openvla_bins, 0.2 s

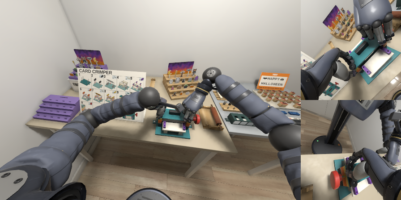R 204 92 513, 0 74 67, -73 45 -51, 22, tips 15 28 124, 24 64 125, 7 65 125, -9 40 66, -21 39 59. L 53 77 528, 1 74 67, -39 62 -68, 22, tips 15 -28 124, 24 -65 125, 7 -65 124, -10 -40 66, -22 -39 60. Base. Camera 522, 0 -74 -67

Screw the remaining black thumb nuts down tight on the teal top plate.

128 128 128 128 126 127 10 129 140 124 127 123 126 127 123 125 128 128 126 128 128 127 128 128 128 128 125 126 49 128 125 127 128 130 128 127 133 127 128 128 128 128 128 128 128 128 128
